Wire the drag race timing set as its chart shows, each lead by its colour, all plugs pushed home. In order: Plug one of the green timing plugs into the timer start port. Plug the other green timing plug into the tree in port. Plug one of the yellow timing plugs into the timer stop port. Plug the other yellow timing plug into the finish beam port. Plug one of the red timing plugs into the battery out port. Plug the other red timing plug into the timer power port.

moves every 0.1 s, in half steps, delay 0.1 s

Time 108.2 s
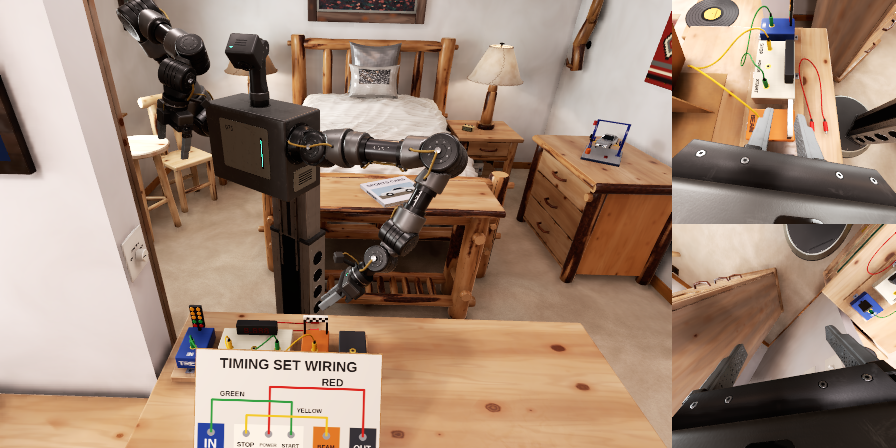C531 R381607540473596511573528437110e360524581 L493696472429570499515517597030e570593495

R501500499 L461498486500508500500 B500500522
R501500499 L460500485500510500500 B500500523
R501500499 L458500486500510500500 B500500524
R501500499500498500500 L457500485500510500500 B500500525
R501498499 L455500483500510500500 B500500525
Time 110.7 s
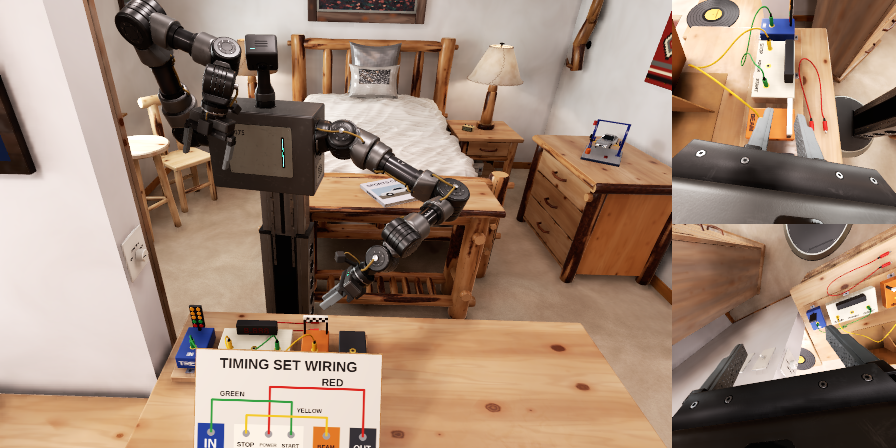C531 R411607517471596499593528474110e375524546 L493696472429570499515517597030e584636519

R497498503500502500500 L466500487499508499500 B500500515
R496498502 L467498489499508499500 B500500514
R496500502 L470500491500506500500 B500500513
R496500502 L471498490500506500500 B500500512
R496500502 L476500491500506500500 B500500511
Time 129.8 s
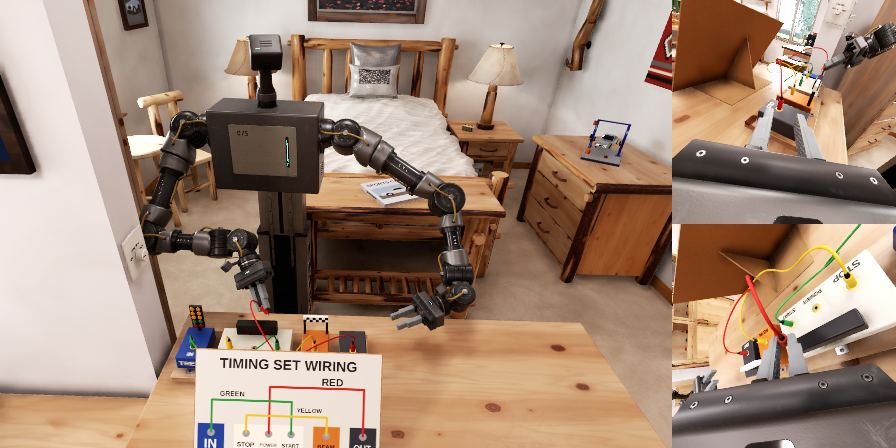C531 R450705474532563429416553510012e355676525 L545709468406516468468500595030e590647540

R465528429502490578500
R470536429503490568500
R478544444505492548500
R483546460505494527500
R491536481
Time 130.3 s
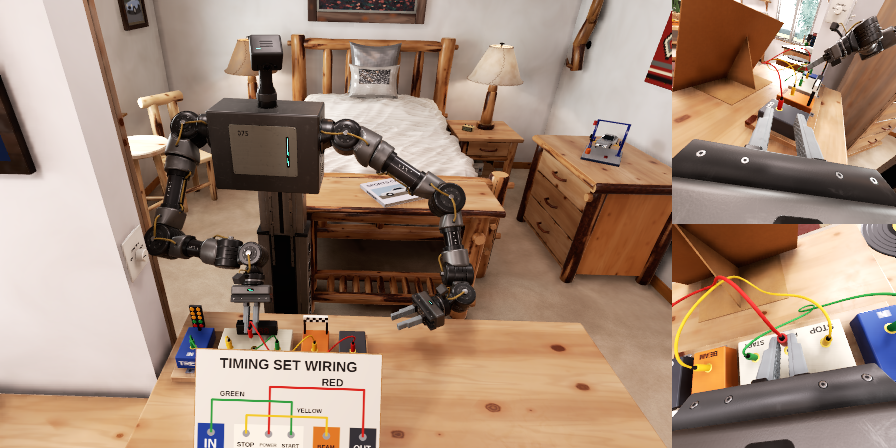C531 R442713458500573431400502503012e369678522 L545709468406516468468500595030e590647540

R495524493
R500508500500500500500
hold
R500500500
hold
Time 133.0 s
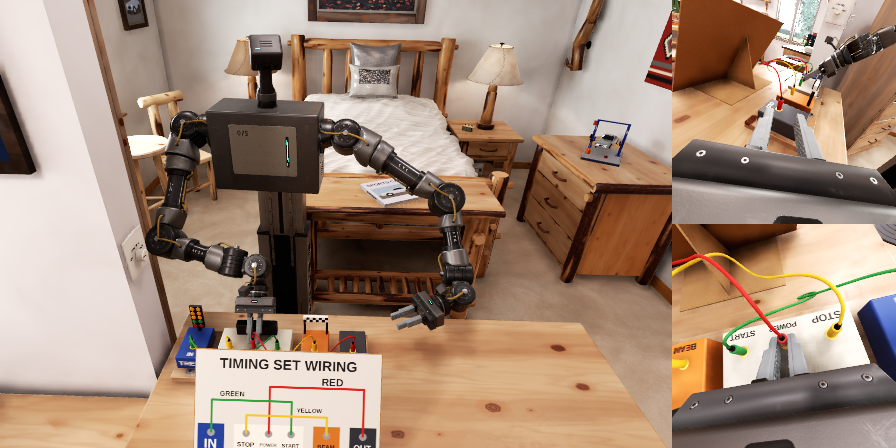C531 R444723460498573432400500503012e371677520 L545709469406516468468500595030e590647540

R500532500
hold
hold
R499514501
R499504501
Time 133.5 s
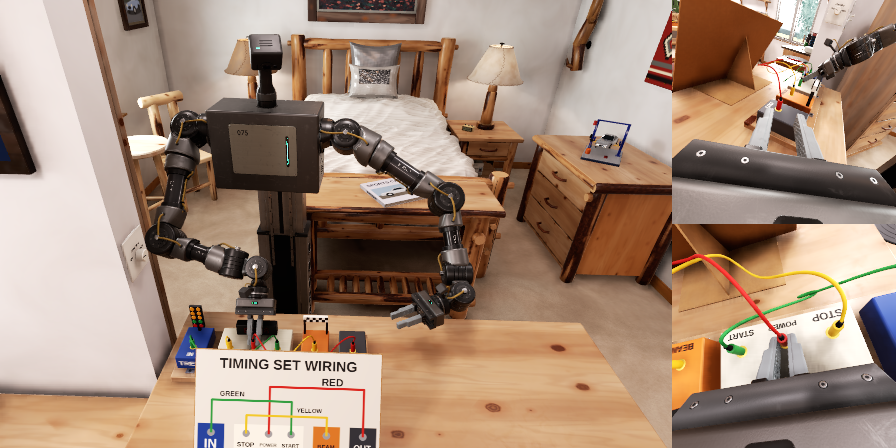C531 R444725460498572431400501503012e371676519 L545709469406516468468500595030e590647540

R499502501
hold
hold
hold
hold
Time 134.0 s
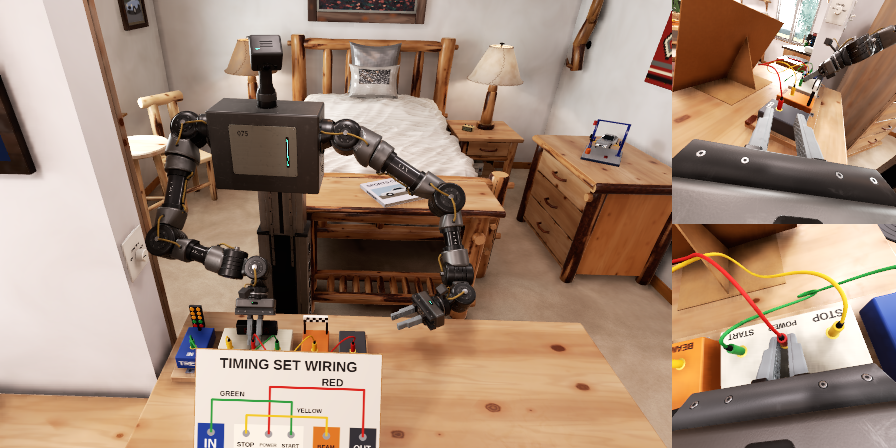C531 R444725460499574432400500502012e371677520 L545709468406516468468500595030e590647540

R500500500500500500500
hold
hold
hold
R500500500500500500514
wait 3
R500496503
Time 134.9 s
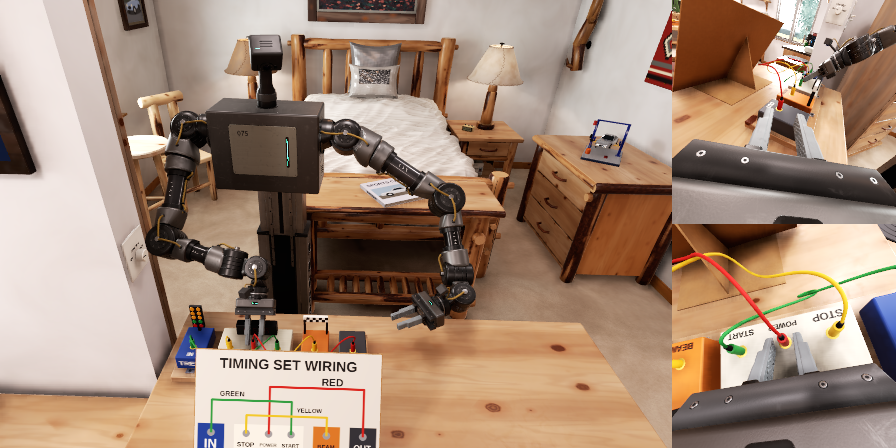C531 R444725460499574432400500502026e371677520 L545709468406516468468500595030e590647540

R499484510
R500468524
R500442541
R501418555500496500500
R504400566501484501500
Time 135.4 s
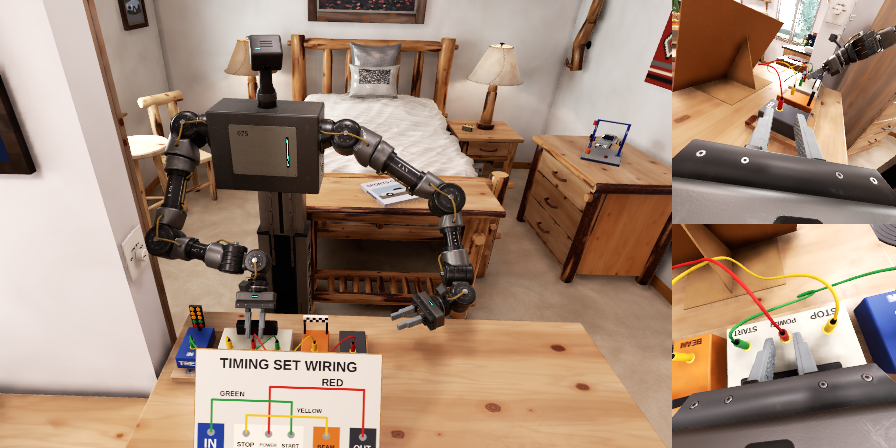C531 R444719464499574432400500502026e370677521 L545709468406516468468500595030e590647540

R504392569501474501500
R505400565500470500500e507544558
R504414555499472501500e515536549
R503438541499480501500
R502462524499488501500
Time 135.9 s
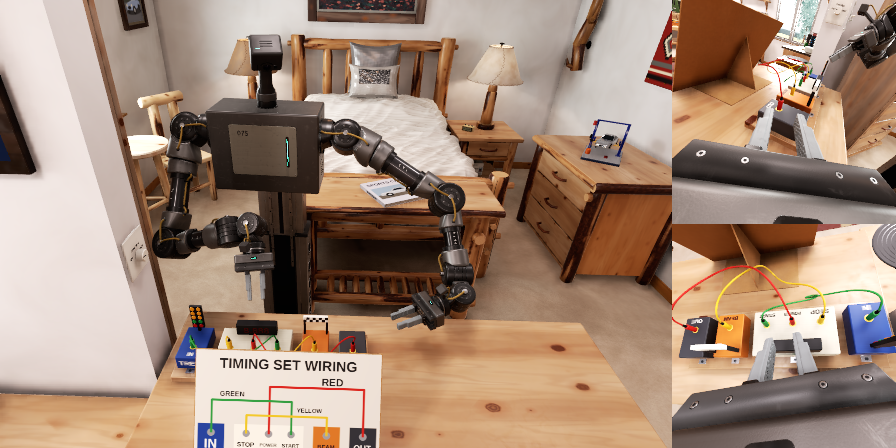C531 R445696479511574434401500484026e370686533 L545709468406516468468500595030e590647540

R503484511500494500500
hold
hold
hold
hold
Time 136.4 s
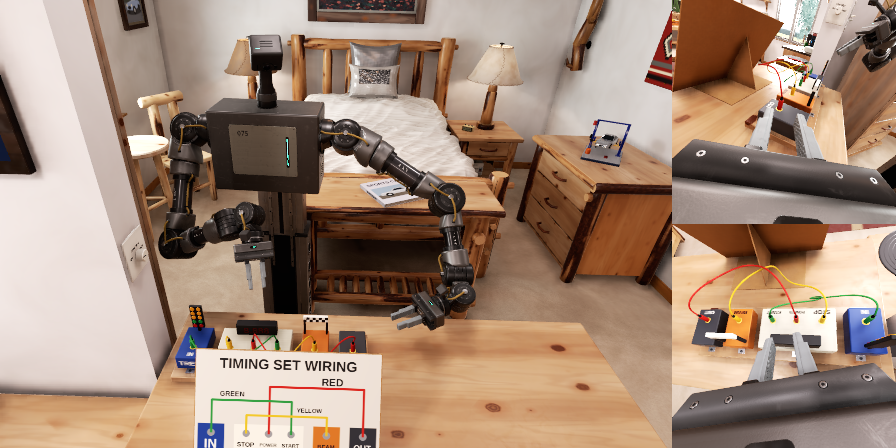C531 R446691482515574434402500478026e372689536 L545709468406516468468500595030e590647540

hold
hold
hold
hold
hold
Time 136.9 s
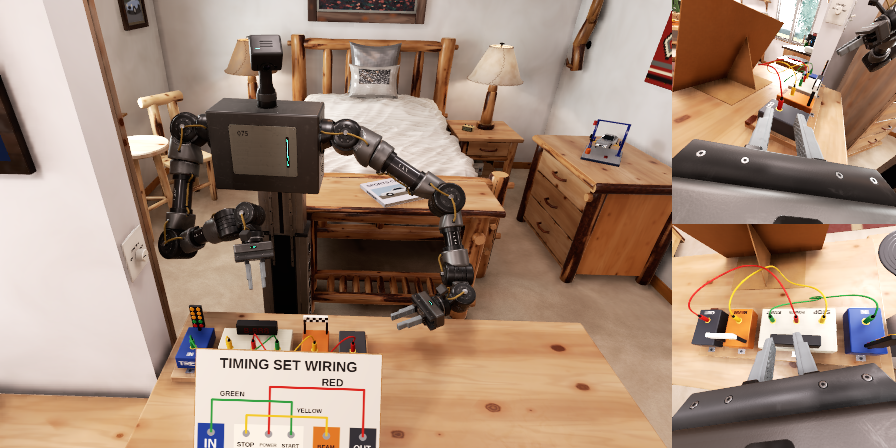C531 R446691482515574434402500478026e372689536 L545709468406516468468500595030e590647540

hold
hold
hold
hold
hold
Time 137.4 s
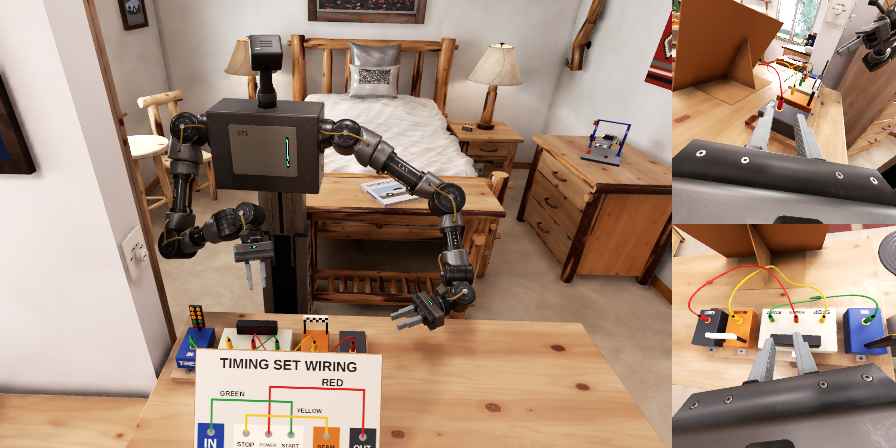C531 R446691482515574434402500478026e372689536 L545709468406516468468500595030e590647540

done
